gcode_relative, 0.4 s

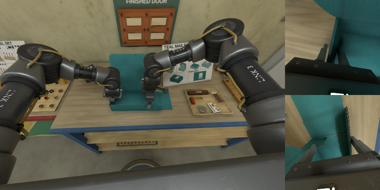R 525 -85 71, 18 0 -98, -98 12 -17, 110. L 589 154 34, 47 20 -86, -7 -96 -27, 33. Base. Camera 123 -7 619, 62 -6 -78, -9 -100 0

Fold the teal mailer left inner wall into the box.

T2 G91 G1 X0.2 Y0.3 Z-10.7 A0.1 B0.1 C-0.2 S28.8
